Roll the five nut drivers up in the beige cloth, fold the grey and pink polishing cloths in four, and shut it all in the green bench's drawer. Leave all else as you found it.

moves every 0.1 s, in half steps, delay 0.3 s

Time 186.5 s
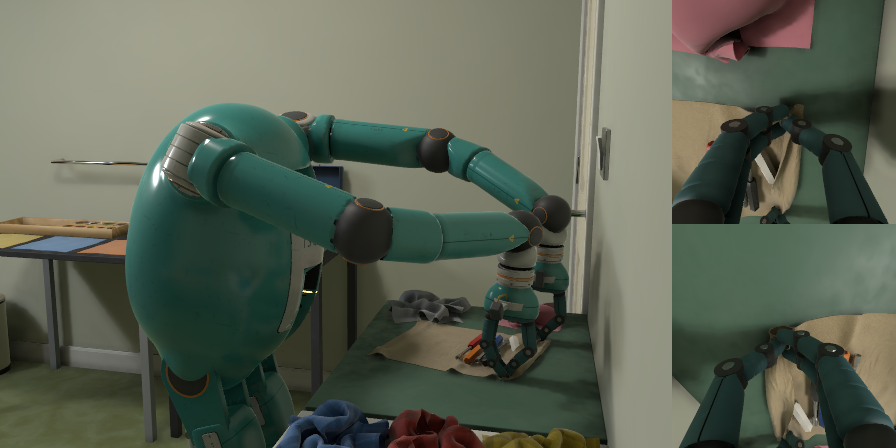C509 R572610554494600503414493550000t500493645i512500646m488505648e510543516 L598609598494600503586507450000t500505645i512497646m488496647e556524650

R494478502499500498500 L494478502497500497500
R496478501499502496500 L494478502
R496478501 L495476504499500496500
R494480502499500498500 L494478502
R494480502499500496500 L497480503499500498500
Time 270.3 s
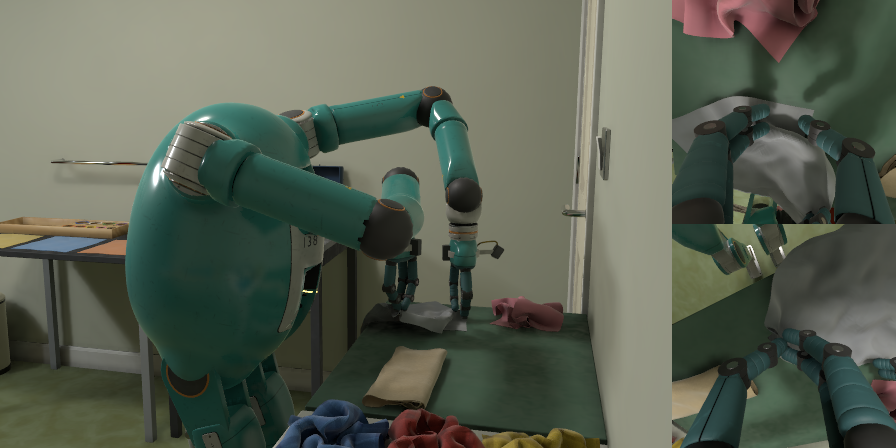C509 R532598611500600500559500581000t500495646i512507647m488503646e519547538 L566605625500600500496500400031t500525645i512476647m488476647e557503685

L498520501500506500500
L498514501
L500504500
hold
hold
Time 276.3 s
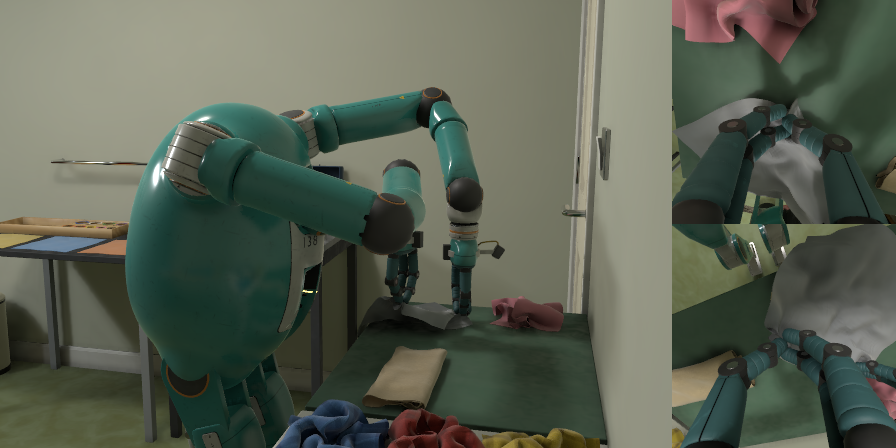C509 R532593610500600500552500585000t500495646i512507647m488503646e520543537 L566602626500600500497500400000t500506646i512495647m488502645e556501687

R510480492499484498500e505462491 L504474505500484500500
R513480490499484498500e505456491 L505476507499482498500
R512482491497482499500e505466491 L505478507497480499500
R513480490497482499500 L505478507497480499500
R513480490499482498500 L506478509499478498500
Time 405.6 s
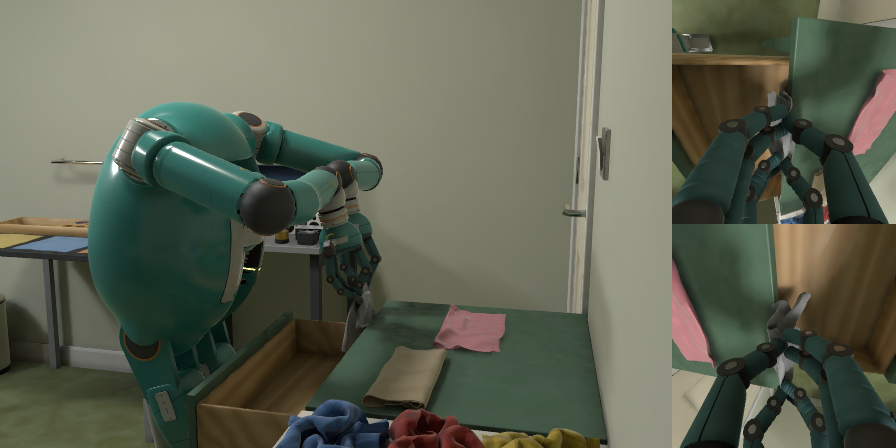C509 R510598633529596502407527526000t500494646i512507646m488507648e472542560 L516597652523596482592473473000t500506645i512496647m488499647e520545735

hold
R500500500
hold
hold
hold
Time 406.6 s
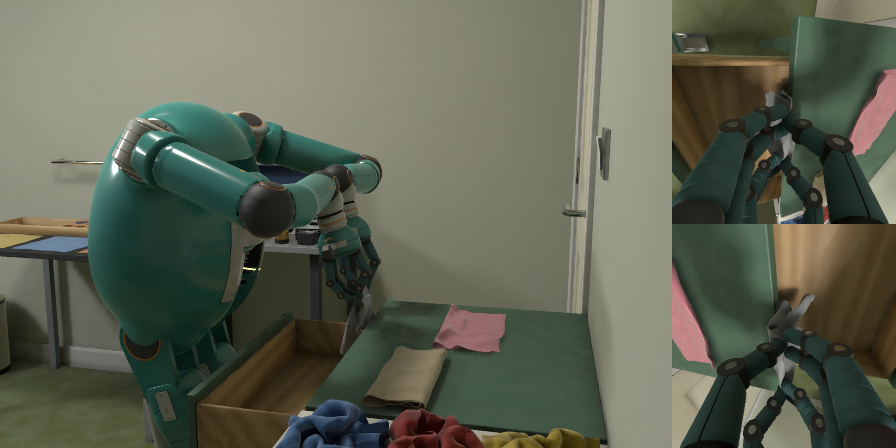C509 R510599633529596502408528526000t500494646i512507646m488507648e472542560 L516598652524595482592472473000t500506645i512496647m488499647e520546735

hold
hold
hold
hold
R500504500499500498500 L500504500499500498500
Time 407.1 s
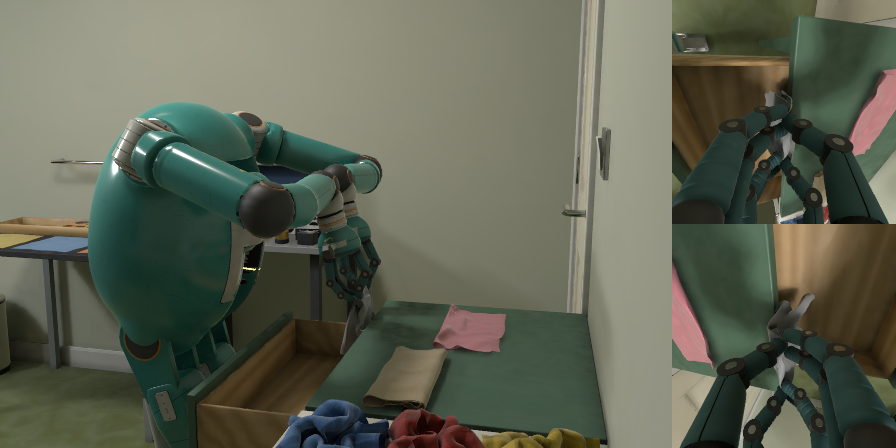C509 R510599633529596502408528526000t500494646i512507646m488507648e472542560 L516598652524595482592472473000t500506645i512496647m488499647e520546735

R502508499499500496500 L503508501499500496500
R502510499498500494500 L503510501498500494500
R502512499498500494500 L503512501498500494500
R502514499498500494500 L503514501498500494500
R503514501499500492500 L503514501499500492500
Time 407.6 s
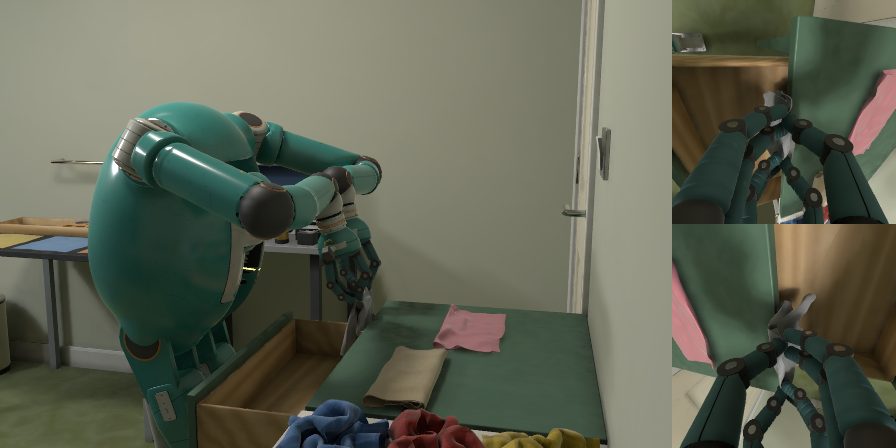C509 R511600633532595501408530526000t500494646i512507646m488507648e472543560 L516599652526595481591470473000t500506645i512495647m488499647e520547735

R504516500499500492500 L503516501499498492500
R504518500496500491500 L503518501496498491500
R504522499496500491500 L504520500496500491500
R504524499498500490500 L506524500498500490500
R504526499497500488500 L504528499497500488500
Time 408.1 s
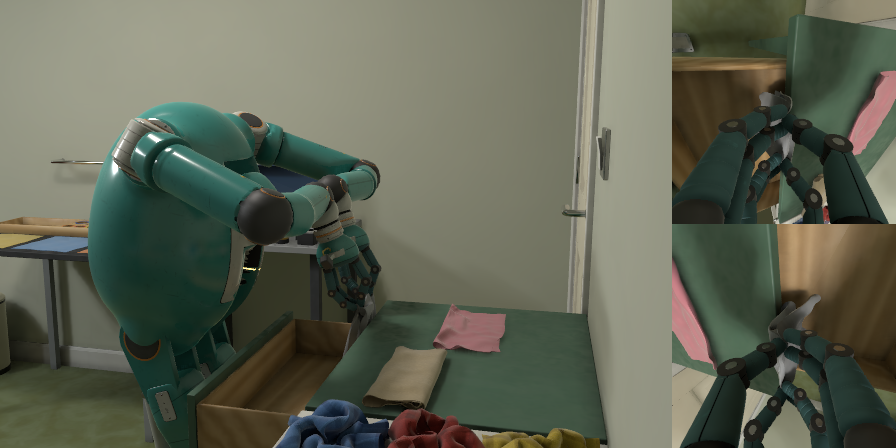C509 R512604633538592499411537525000t500494646i512507646m488507648e471546561 L517604653533592480589463475000t500506645i512495647m488499648e519550736

R504528499496500489500 L502528499496500489500
R496526500497500493500 L494524502
R486522503 L487522505499500498500
R479518506500500500500 L479518506
R473516508501500502500 L473516508501500502500
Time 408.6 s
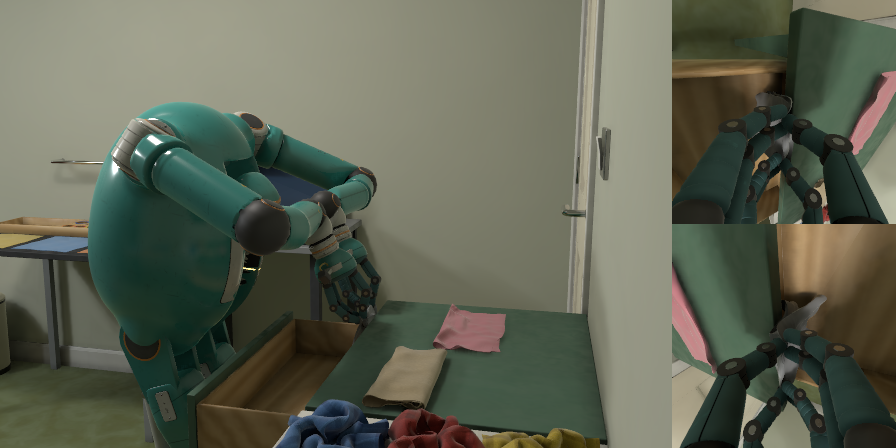C509 R512611633547588497414546525000t500494646i512507646m488507648e470551562 L518610653541589477586454476000t500506645i512495647m488499648e516555737

R471516507501500504500 L471516509501500504500
R472518506500500506500 L473518508502500506500
R477520507501500508500 L477520507502500506500e496506501
R479524506503502507500 L477522507501500508500
R479524506503502507500 L479522506501500508500
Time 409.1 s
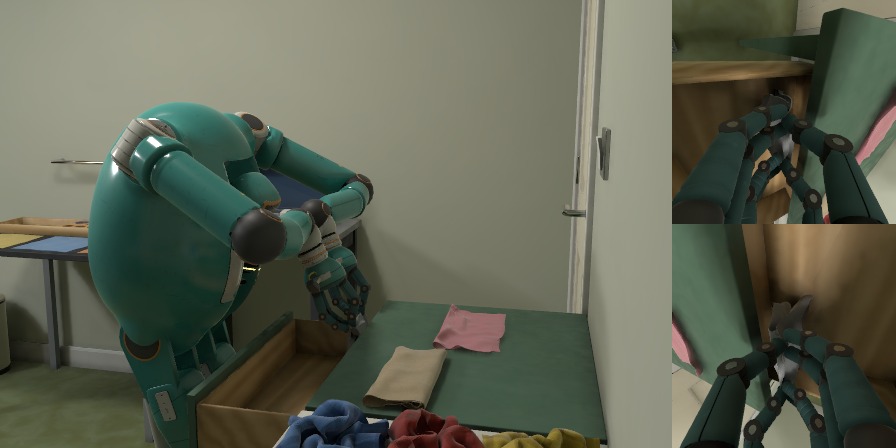C509 R505615635544590498413544525000t500494646i512507646m488507648e468555562 L511615654539590478586456475000t500506645i512495647m488499648e514559737

R479526506501500508500 L477526507503500507500
R479524506501500508500 L480524508503500507500
R479524506503500507500 L480524508504498509500
R479524506503500507500 L481524507504498509500
R478524504504500509500 L481524505501500508500
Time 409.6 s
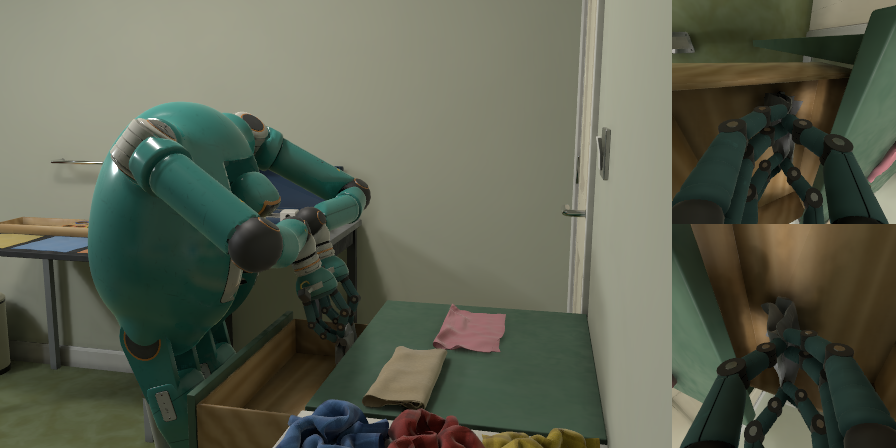C509 R499622637538593499411537526000t500494646i512507646m488507648e466558563 L505622656532592480589463474000t500506645i512495647m488499648e512562738

R479524506502500510500 L479524506501500508500
R481526505502500510500 L480524508504500509500
R481526505504500511500 L479524506504500511500
R481524505504500511500 L481524505503500512500
R481522505502500510500 L483522505502500510500
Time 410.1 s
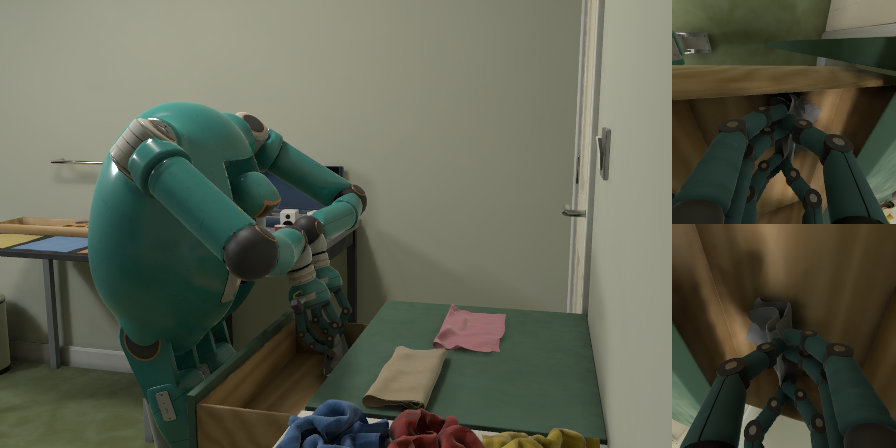C509 R493629639530595502408528527000t500494646i512507646m488507648e464562564 L499628658524595482592471474000t500506645i512495647m488499648e510566738

R483520505501500508500 L483520507503500507500
R484518504503500507500 L485518506503500507500
R486516503503500507500 L487516505503500507500
R488516503502500506500 L487514505500500506500e500502500
R488514503502500506500 L489514504500500506500
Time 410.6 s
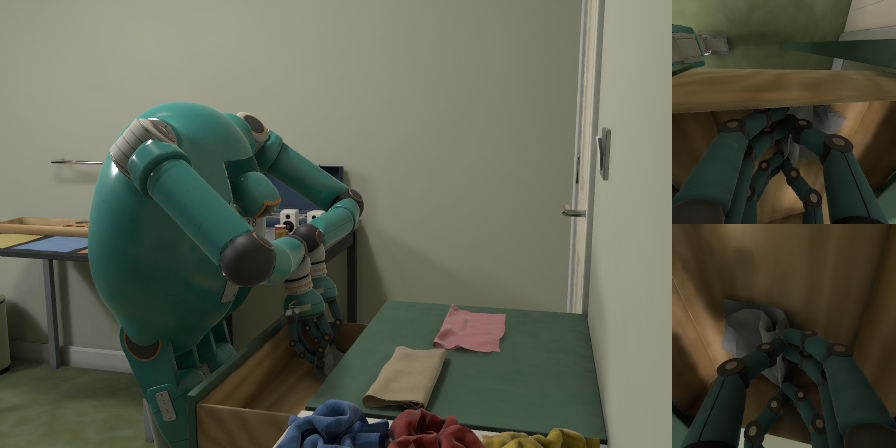C509 R488635640521598505406519527000t500494646i512507646m488507648e463565565 L494634660516598485594480473000t500506645i512495647m488499647e508568739

R490512502502500506500 L493512503502500506500
R494508502 L493508503
R496506501 L494506502501500502500
hold
hold
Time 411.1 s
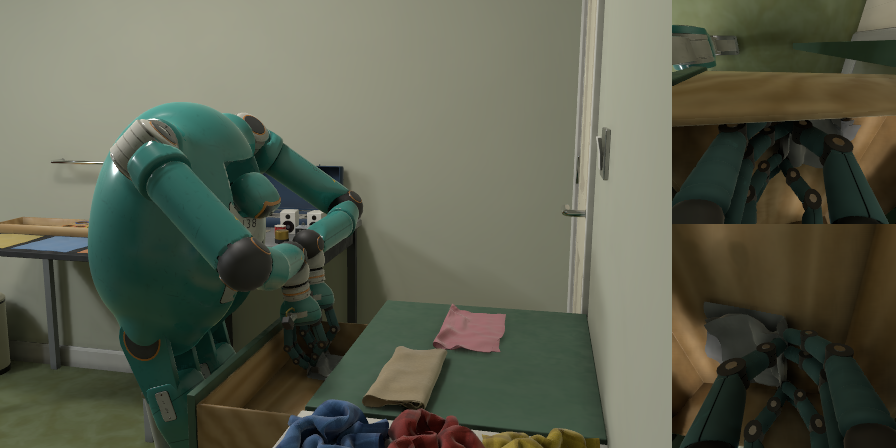C509 R485638641517598506405514528000t500494646i512507646m488507648e462567565 L491638660511598486595485473000t500506645i512495647m488499647e508569738

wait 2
R497500499501500508500t500512493i500492496m500489494 L498498501502500506500t500490495i500507496m500508495
R496498500503500514500t500502497i500500499m500498497 L496498501504500511500t500499498i500499498m500498498
R498498501503500514500t500490499i500508500m500508499 L498498501503500514500t500510500i500489500m500486499
R496498501503500514500t500486500i500512501m500512500 L496498501504500516500t500514500i500486500m500483499
R496498501506500515500t500485500i500512500m500514500 L496498501504500516500t500515501i500487501m500483500
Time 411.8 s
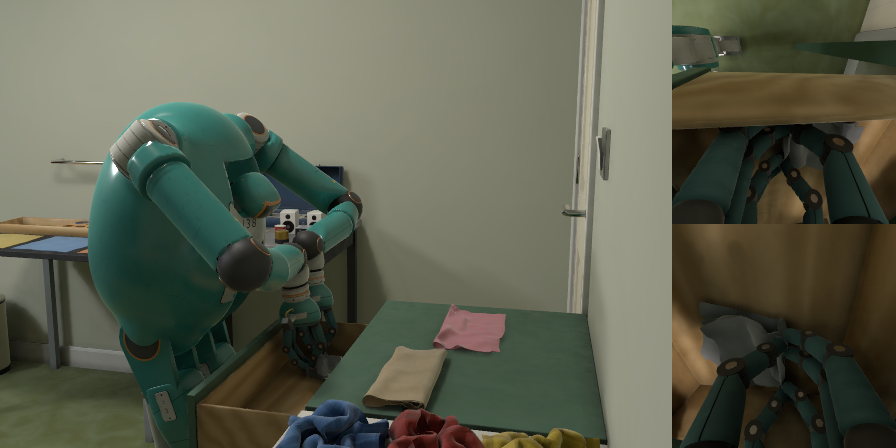C509 R485638641513599507404511528000t500494646i512507646m488507648e462566565 L490638661508599487595489472000t500506645i512495647m488499647e508569738

R496498501506500515500t500492500i500507500m500508500 L496498500504500516500t500508500i500493500m500491500
R496498501504500516500t500498500i500502500m500503500 L496498500503500514500t500502500i500497500
R494498502504500516500 L496498500505500513500
R494498502506500515500 L496498501506500515500
R496498501505500513500 L496498501503500514500
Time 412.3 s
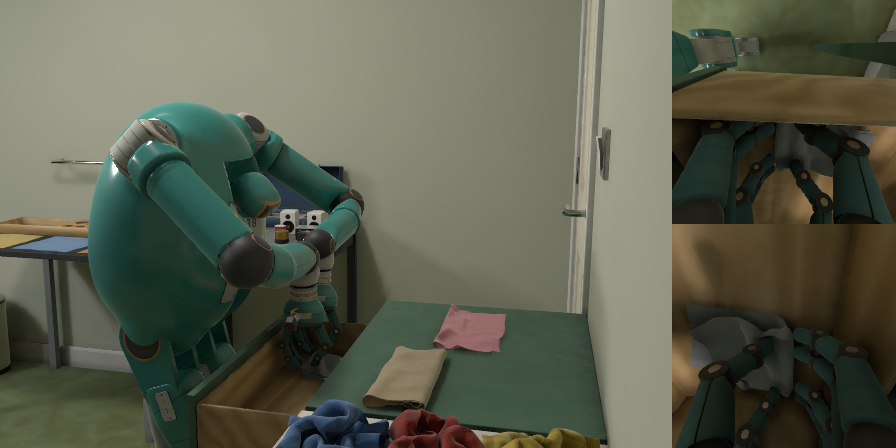C509 R483638641500599511404497528023t500479645i512519646m488519646e463565564 L489637661494599491596503472023t500521645i512481646m488481646e509568738

L498500501501500508500
L500500500
hold
hold
R500486500499500498500t500495500i500505500m500504500 L500486500499500498500t500505500i500495500m500495500
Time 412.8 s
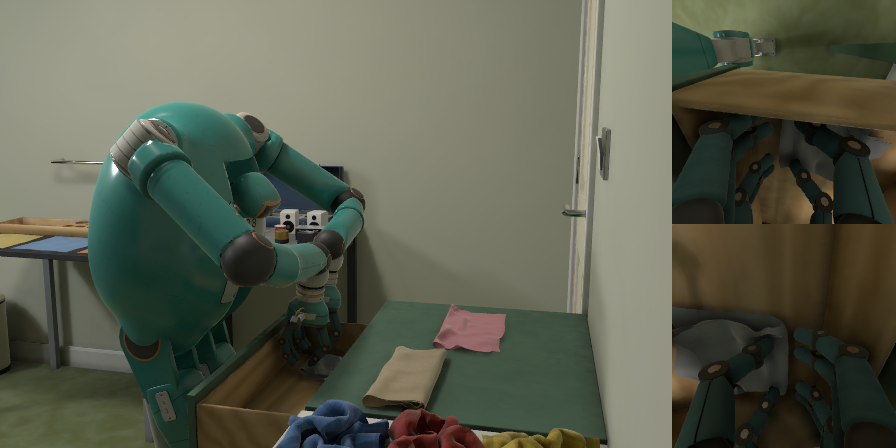C509 R482637642489598514405486527022t500480645i512519647m488519647e463564564 L488637661484598494595514473022t500520645i512481646m488481646e509567737

R502470499499500496500m500505500 L500470500500500494500
R504454499497500493500m500504500 L504456499499500492500
R504446499496500491500 L506448500496502491500
R510440487497504493500 L519440505498506490500
R517436478495508493500 L530438512501508491500
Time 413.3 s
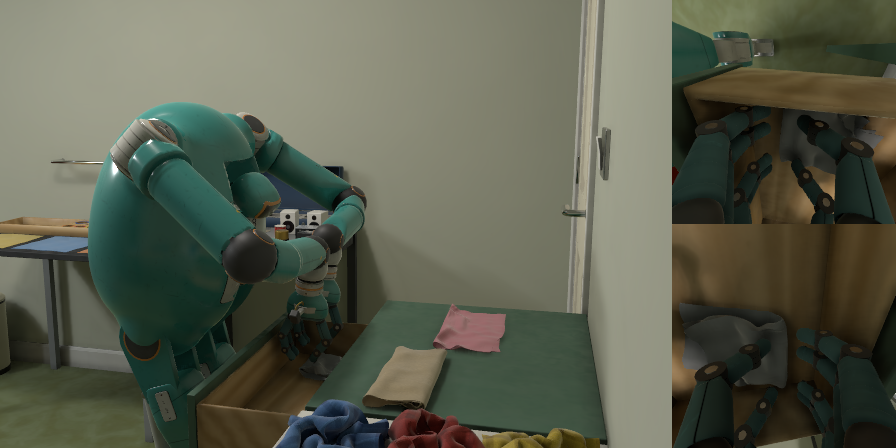C509 R483632642492599513404489528030t500476645i512523647m488523647e465562563 L488631661487599493596510472031t500525645i512477646m488477646e511565737

R519436471496512495500 L537440513502510493500e524448512
R520436469496512495500 L543440516502512495500
R520438469494512496500 L543440516500512496500
R522440468494512496500 L543442516500514494500
R521450466495516498500 L541452516502516495500
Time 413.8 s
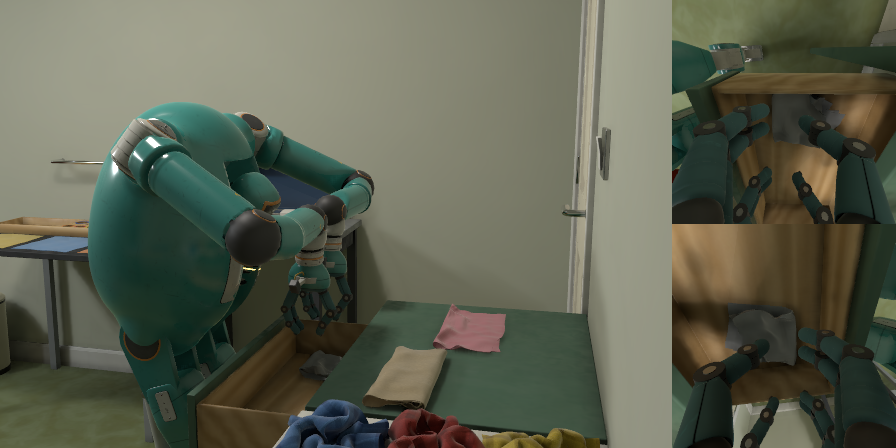C509 R487615636500600510406496535031t500475645i512524647m488524647e466552558 L497615664495600493594503465032t500525645i512476646m488476646e516553740

R520462462496522501500 L541462516503520497500
R519470460498524501500 L541470518504524499500
R519474460498524501500 L541472518504526499500
R517476466498524501500 L539476517501524497500
R514478469496522501500 L534480515501520497500
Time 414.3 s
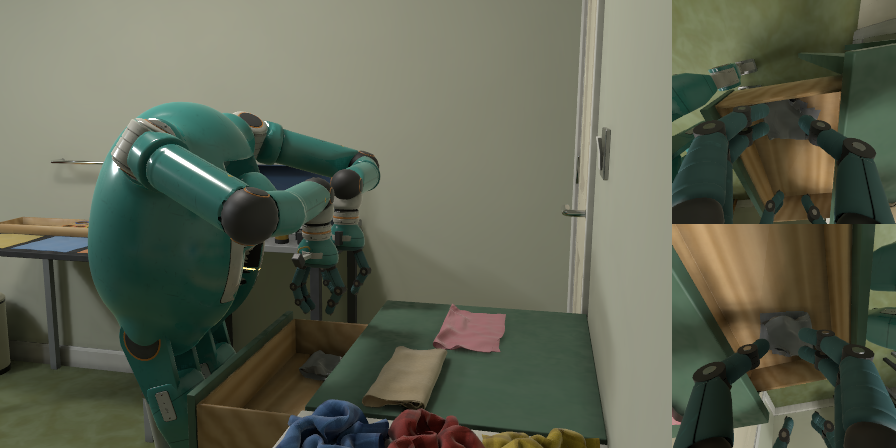C509 R493602626502600505414499551031t500475645i512524647m488524647e465543552 L508603669497600495586500449032t500525645i512476646m488476646e519542745

R512482476498516501500 L527484513502516499500
R510488481498512501500 L521486509502512499500
R506494489 L510492505502506499500
hold
hold
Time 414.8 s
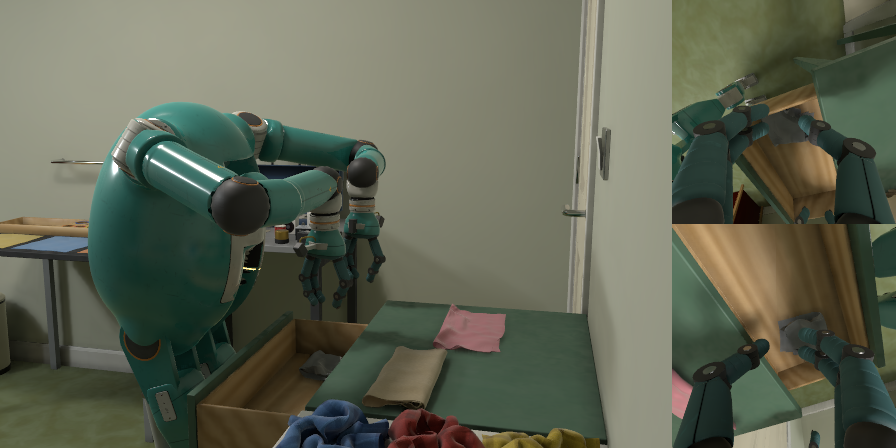C509 R496597618502600503424500565031t500475645i512524647m488524647e462538549 L516597672498600497576500435032t500525645i512476646m488476646e520536748

hold
R511498500500506500500t500492500i500508500m500508500 L511498500500506500500t500508500i500492500m500492500
R522496500502512499500 L522496500500512500500
R531496503502518499500 L530494499500518500500
R537494503501522497500 L534492500500522500500
R546492501501526497500 L543490500500526500500
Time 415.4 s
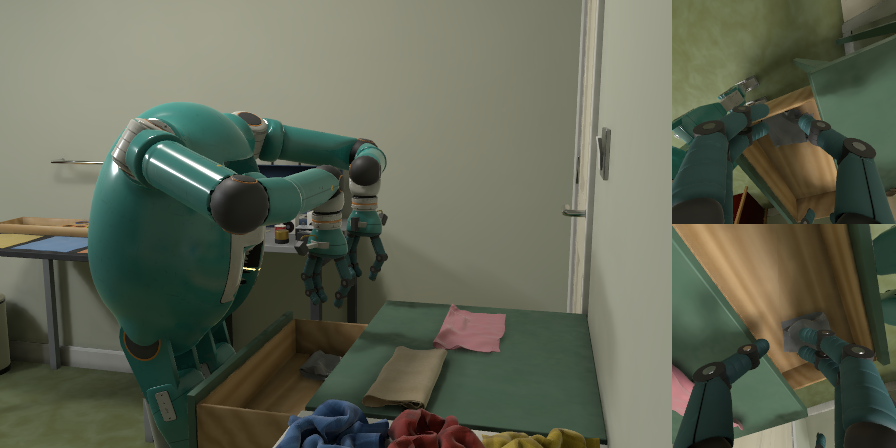C509 R498596617502600503427500568038t500472645i512527647m488527647e463538549 L518597673498600498573500432038t500528645i512473647m488473646e520535748

R552492501501530497500 L548488501500530500500
R556492502502532495500 L551488499499532503500
R561490502502532495500 L553488499498532501500
R559490503503532497500 L553488499500532500500
R559490503501534497500 L553488499500534500500
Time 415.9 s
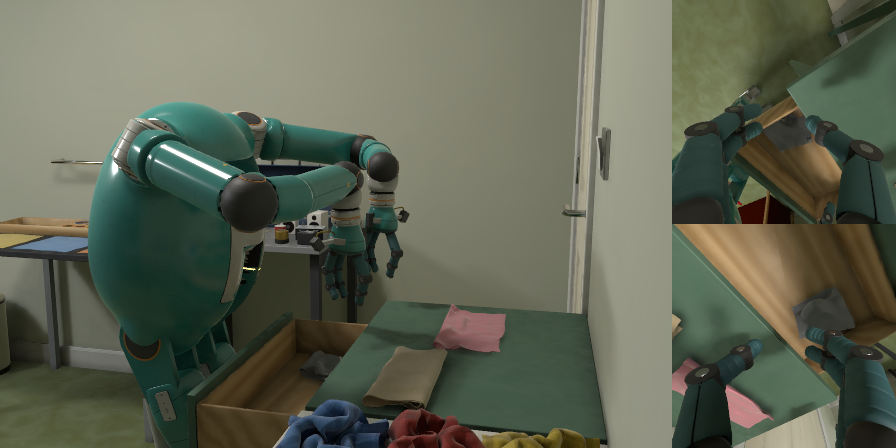C509 R510595618505600503445500583047t500467645i512532647m488531647e467538553 L529594673497600498555500417048t500533645i512468647m488468646e521532747

R559492503500534496500 L553488499500534500500
R561496502502532495500 L554488500500534500500
R563504501502532495500 L549490498500532500500
R565508501502534495500 L545490493502532499500
R565512501502532495500 L537494490502534499500
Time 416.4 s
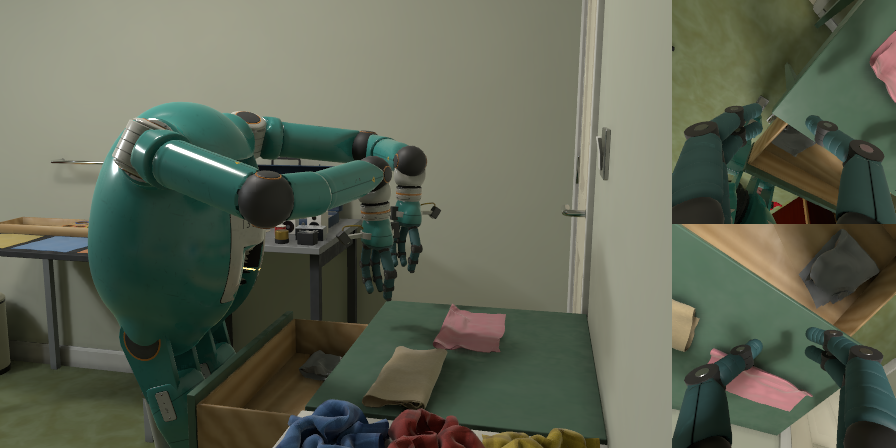C509 R525593618509600503470500596047t500467645i512532647m488532647e473538559 L542591672495600499530500405048t500533645i512468647m488468646e522530744

R565514501502532495500 L532496488503534501500
R563514501502532495500 L530498488503532501500
R560512500502530493500 L530496488502530499500
R554510500502528493500 L526496490502528499500
R546510501502524495500 L520498492503524501500
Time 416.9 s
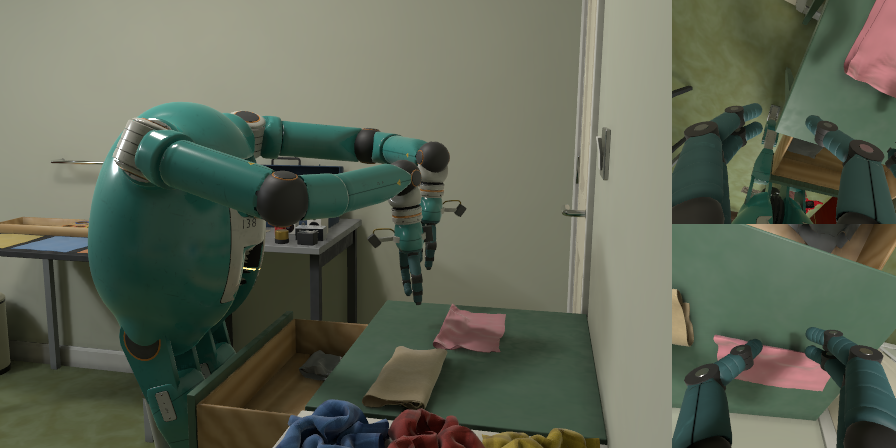C509 R544595619513599502504498600047t500467645i512532647m488532647e480539571 L554589670494600502496501400048t500533645i512468647m488468646e524528735

R537508501501518497500 L516498492503518501500
R530504499501514497500 L512498493500514500500
R517502500501508497500 L507500497
hold
L500500500
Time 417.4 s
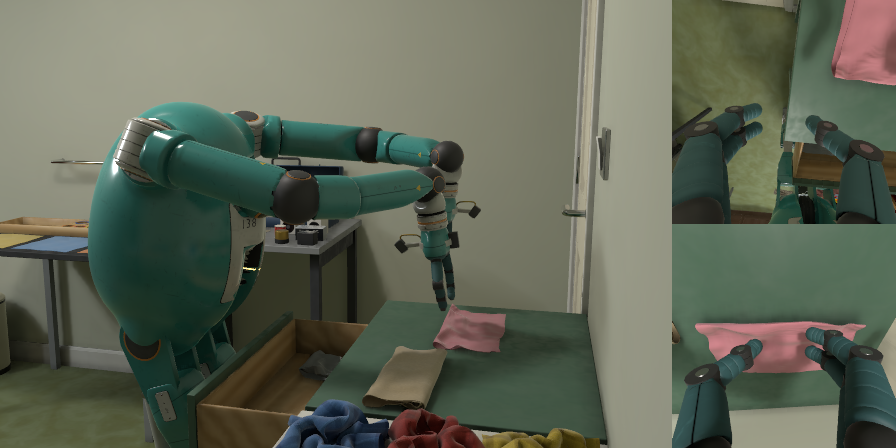C509 R556598619517599500524496597047t500467645i512532647m488532647e484539578 L560588668494600505476503403048t500533645i512468647m488468646e525527729

hold
R500502500
R500512500 L500500500500502500500
R502522499
R501532497
R501534497498502501500
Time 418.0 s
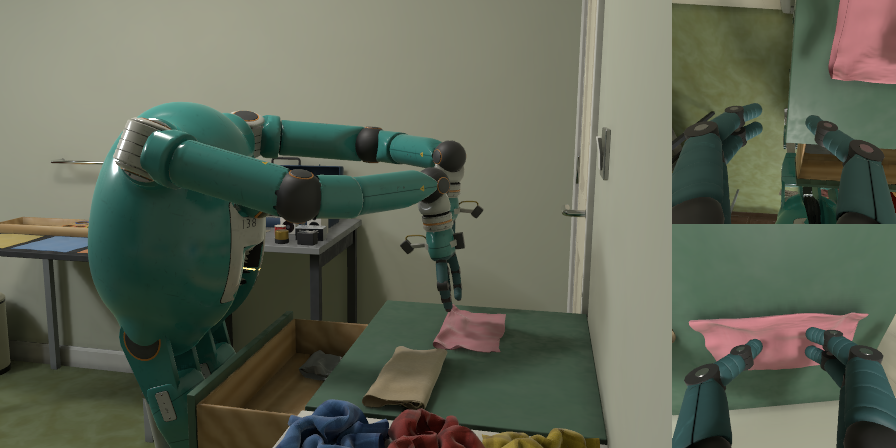C509 R559598619518598500528495596047t500467645i512532647m488532647e484540580 L561588668494600504472502404048t500533645i512468647m488468646e525527728

R501532497
R502526499
R500516500
hold
hold
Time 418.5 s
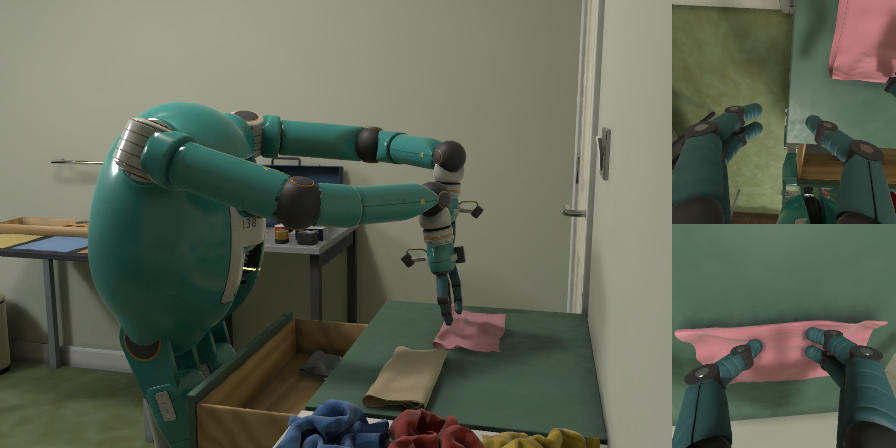C509 R559607618518598499528496596047t500467645i512532647m488532647e484544582 L561588668494600504472502404048t500533645i512468647m488468646e525527728

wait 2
R502502499
R502504499
R500504500
R500504500
R500504500
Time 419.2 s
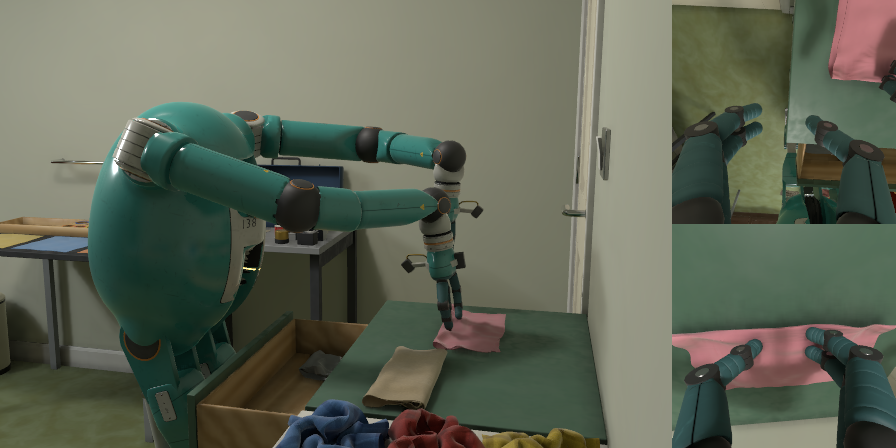C509 R559608618518598499528496596047t500467645i512532647m488532647e484544582 L561588668494600504472502404048t500533645i512468647m488468646e525527728

R500504500
R502504499
hold
R500502500
hold
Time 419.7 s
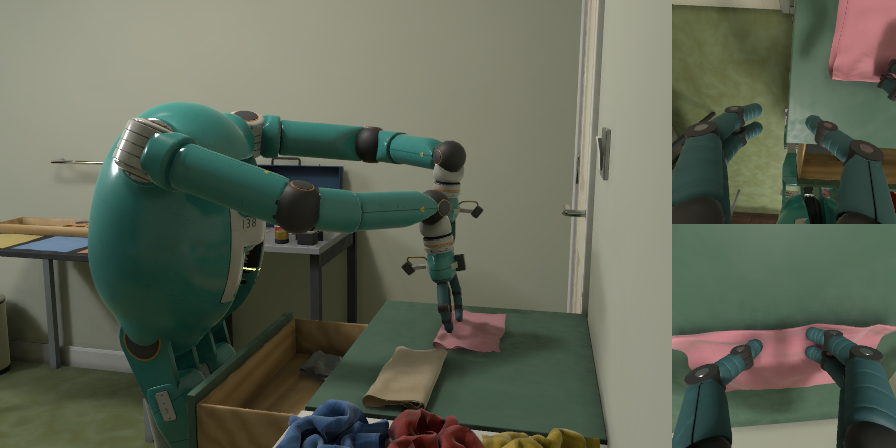C509 R559609618518598499528496596047t500467645i512532647m488532647e484545583 L561588668494600504472502404048t500533645i512468647m488468646e525527728

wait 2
R498500501
R496502501
R493504503
R488504503
R483506505
R477506507
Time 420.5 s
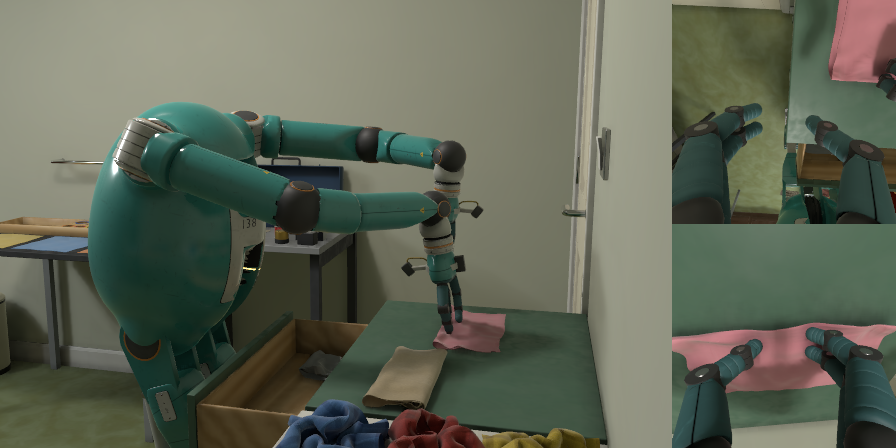C509 R559610618518598499528496596047t500467645i512532647m488532647e484545582 L561588668494600504472502404048t500533645i512468647m488468646e525527728

R473506508
R471504507t500499501
R467504509
R465506509t500498501
R463506510500500500500
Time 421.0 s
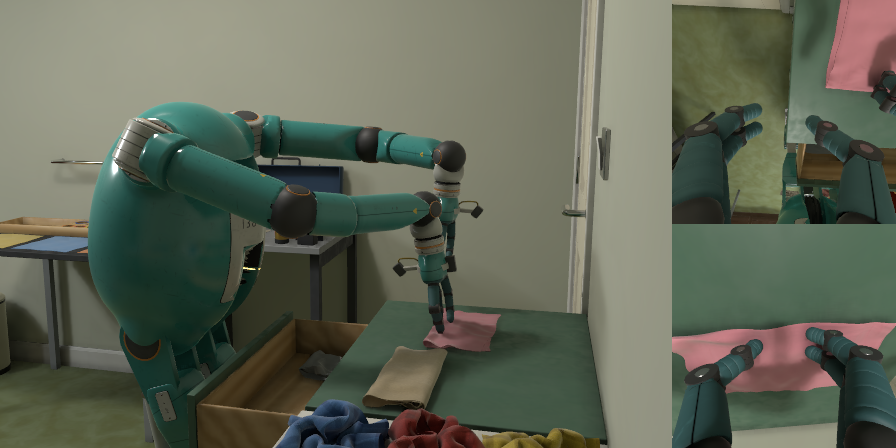C509 R554610620518598499528496596046t500468645i512532647m488532647e481547578 L561588668494600504472502404048t500533645i512468647m488468646e525527728

R461504511
R463504510
R463504510
R463504510501500502500
R463504510
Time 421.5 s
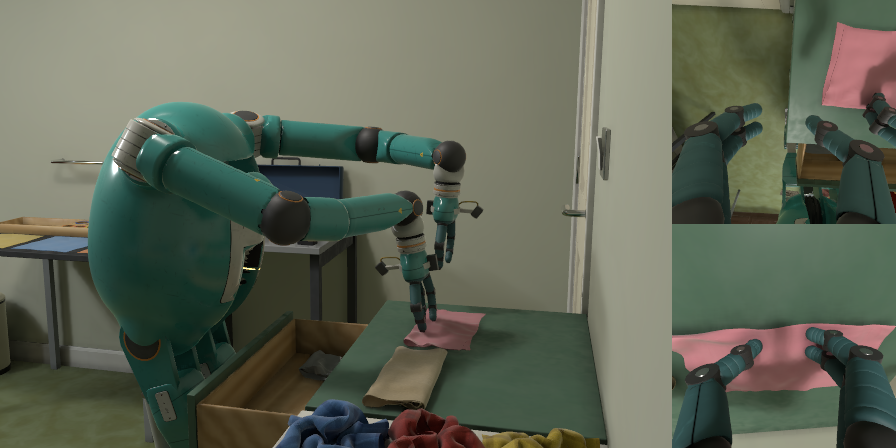C509 R545610622519598498528496596047t500467646i512532647m488532647e478548574 L561588668494600504472502404048t500533645i512468647m488468646e525527728

R463504510
R466504511t500499500
R469504510
R473504508
R475504508
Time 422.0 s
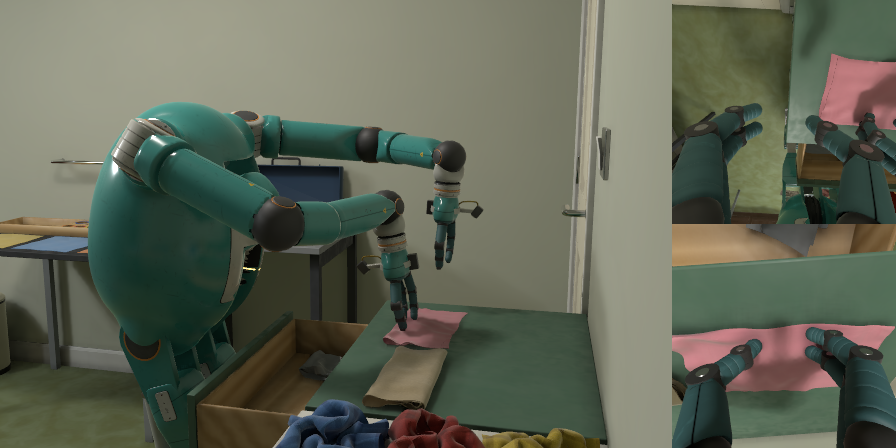C509 R535610625518598499528496596048t500467646i512532647m488532647e475551569 L561588668494600504472502404048t500533645i512468647m488468646e525527728

R479506506
R484504504
R488504503i500501500
hold
Rt500500501
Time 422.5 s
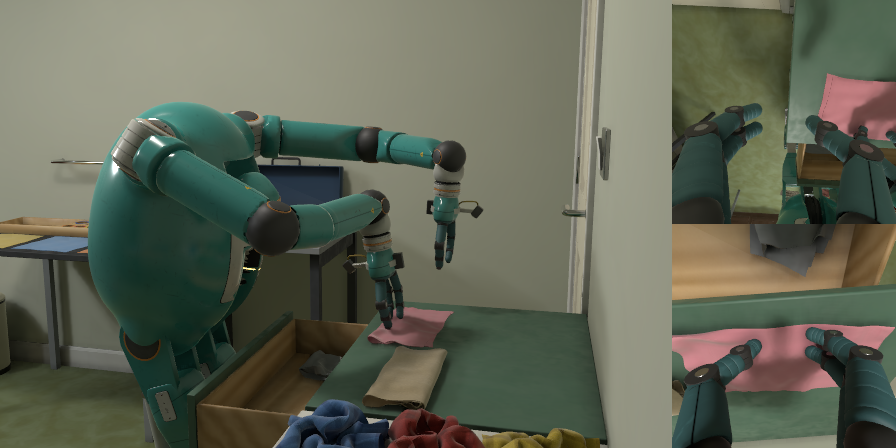C509 R529610627518598499528496596048t500466645i512532647m488532647e473552568 L561588668494600504472502404048t500533645i512468647m488468646e525527728

Rt500501500
Rt500501500
Rt500500499
Rt500499500 L498500494
L495502483
R498504501 L493504471
L489506461
L486506452
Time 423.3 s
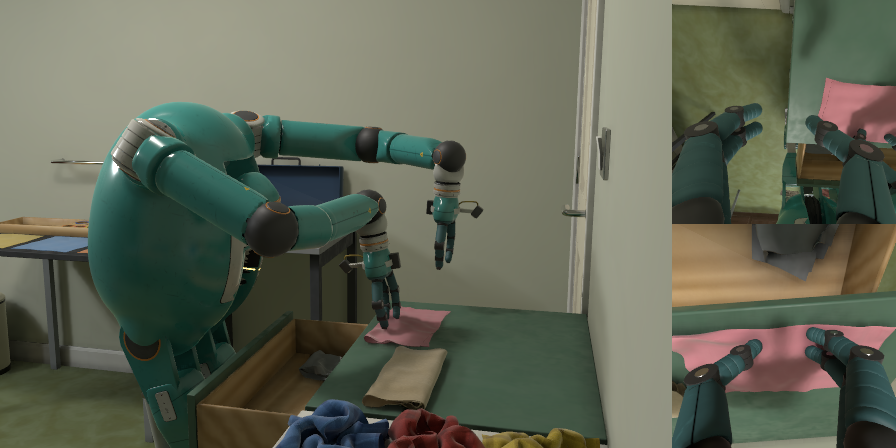C509 R527610627518598499528496596048t500467645i512532646m488532647e473552567 L561588667494600504472502404048t500533645i512468647m488468646e525527727

Rt500500501 L484506444
L483506440
L482508436
L482508436
L482508436502498499500
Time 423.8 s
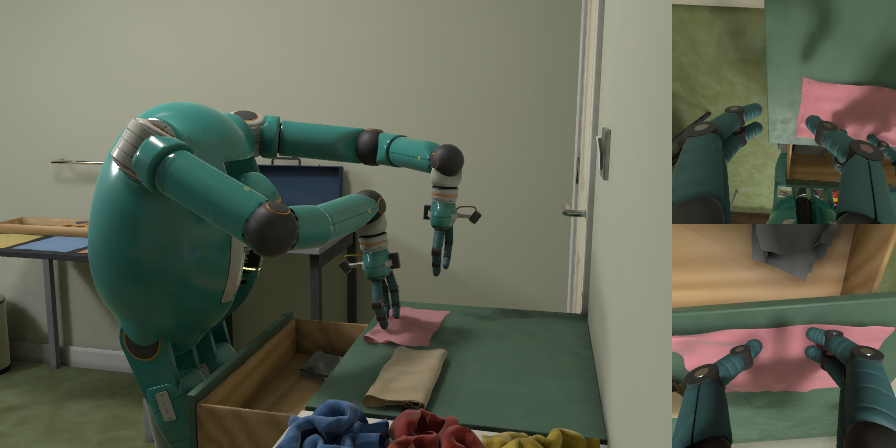C509 R527610628518598499528496596048t500467645i512532647m488532647e473552567 L557590654494600504472502404048t500533645i512468647m488468646e524528715

L482510438
L482508436
L480512439
L480520443
Rt500499500 L480528448
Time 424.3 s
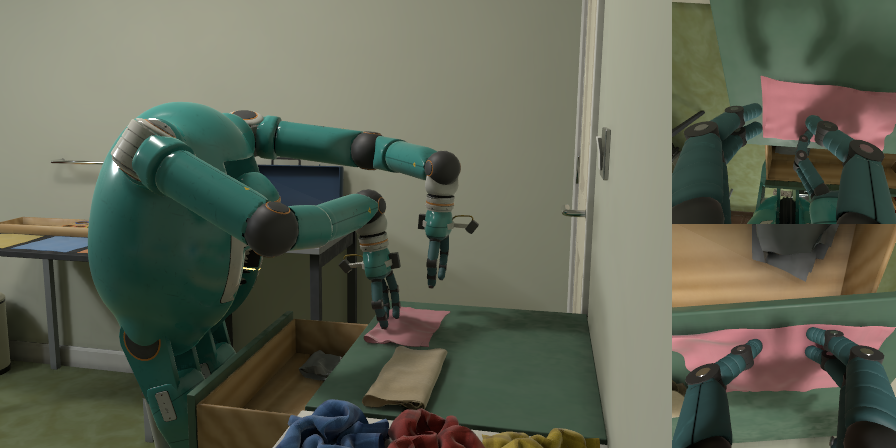C509 R527610627518598499528496596047t500467646i512532647m488532647e473552567 L552592637494600505473503404048t500533645i512468647m488468646e521529698

L479534452
L482540466
Rt500499500 L489544483
L496542495
Ri500499500 L500534500
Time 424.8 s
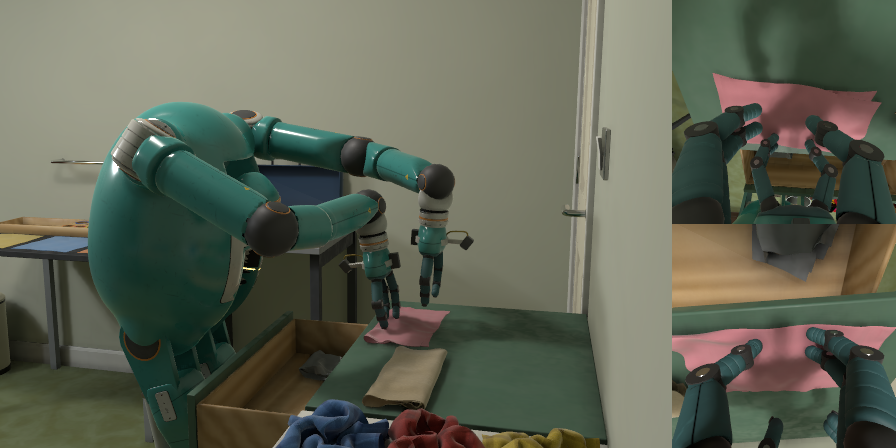C509 R527610627518598499528496596047t500467646i512532647m488532647e473552567 L547598624494600505473503404048t500533645i512468647m488468646e515531686

L500524500
hold
L500502500
hold
hold
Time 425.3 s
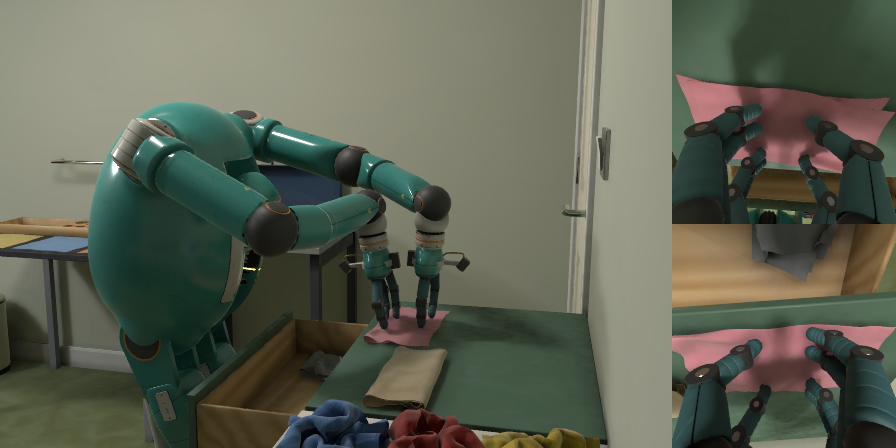C509 R527610628518598499528496596048t500467645i512532647m488532647e473552567 L546608622494600505473503404048t500533645i512468647m488468646e512536682

L500502500
R500506500 L500504500
L500506500
L500506500
R500508500 L500506500
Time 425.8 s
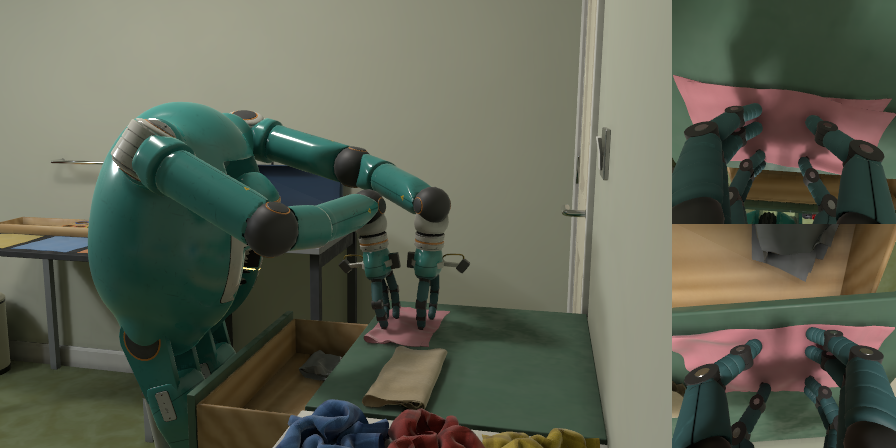C509 R527610628518598499528496596048t500467645i512532647m488532647e473552567 L546609622494600505473503404048t500533645i512468647m488468646e512537682

L500506500
R500506500 L500506500
Ri500501500 L500506500
Rt500501500 L500508500
Lt500500501
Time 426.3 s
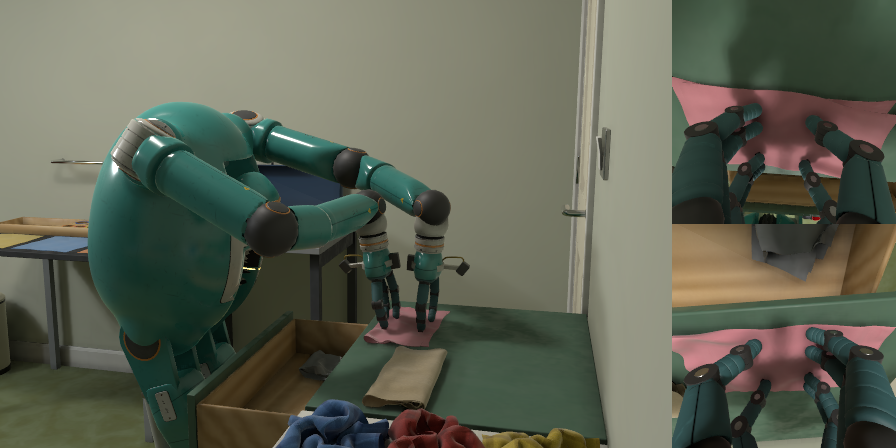C509 R527610628518598499528496596048t500467645i512532646m488532647e473552567 L546610622494600505473503404048t500533645i512468646m488468646e512537682

L500506500500500500500
Lt500501501
hold
Ri500500501
Rt500500501 Lt500502501
Rt500505500i500495500m500495499 Lt500496500i500505500m500505500
Rm500495500
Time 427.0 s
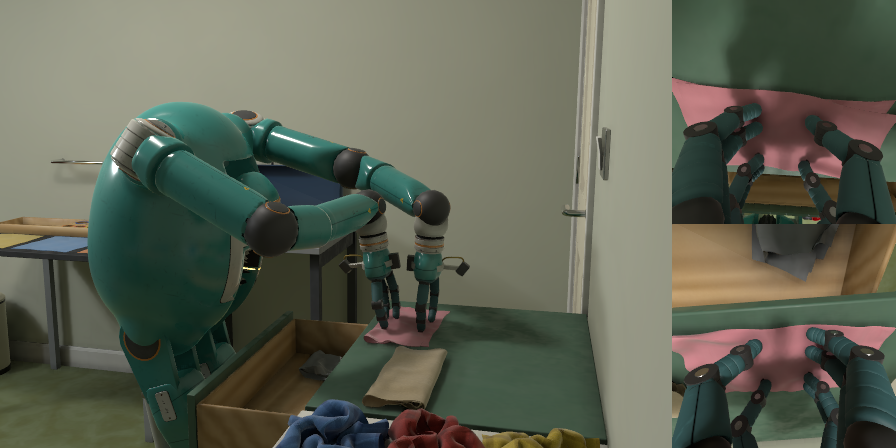C509 R527610628518598499528496596047t500467645i512532647m488532647e473552567 L546610622494600504473502404047t500532645i512468646m488468646e512537682

Ri500495500m500495500 L501506502t500495500
Rt500505500i500495500m500495500 L501504502t500495500i500505500m500504500
Rt500505500i500495500m500495500 Lt500495500m500504500
Ri500495500m500495500 Lt500495500i500505500m500504500
Rt500505500i500495500m500495500 Lt500495500i500505500m500504500
Ri500495500m500495500 Lt500496500m500504500
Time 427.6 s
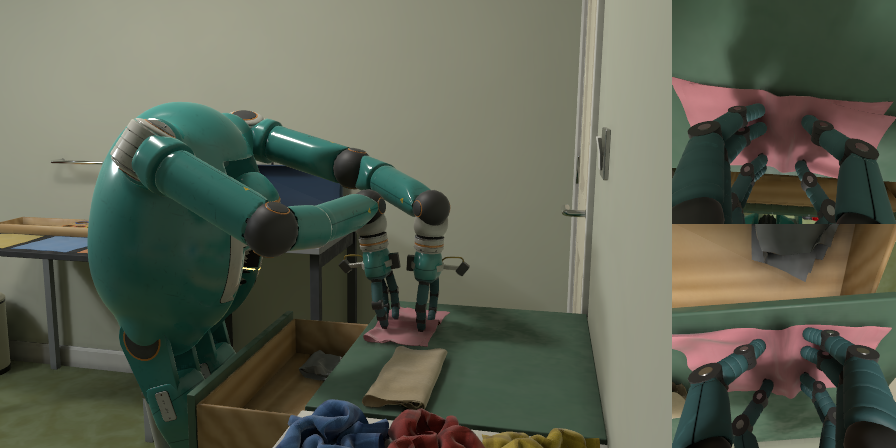C509 R527610628518598499528496596036t500472645i512527647m488525647e473552567 L546610622494600504473503404036t500527645i512473646m488474646e512537682

Rt500504500i500495500m500495500 L501506502t500496500i500504500m500504500
Rt500504500i500495500m500495500 Lt500496500i500504500m500504500
Rt500504500m500495500 Lt500496500i500504500m500504500
Rt500504500i500496500m500495500 Lt500496500i500504500m500504500
Rt500504500i500496500m500495500 Lt500496500i500504500m500504500
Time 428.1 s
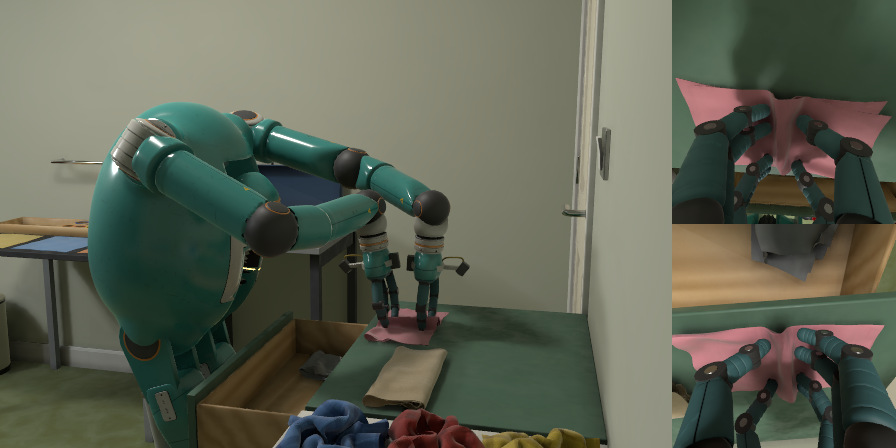C509 R527610628518598499528496596024t500478645i512521646m488518647e473552567 L546610622494600505473503404025t500521645i512478646m488480646e512537682

Rt500504500i500496500m500495500 Lt500496500i500504500m500504500
Rt500504500i500496500m500495500 Lt500496500i500504500m500504500
R500508500t500504500i500496500m500495500 Lt500496500i500504500m500504500
Rt500504501m500495500 L500506500m500504500
Rt500504501i500496501m500495500 Lt500496500i500504500m500504500
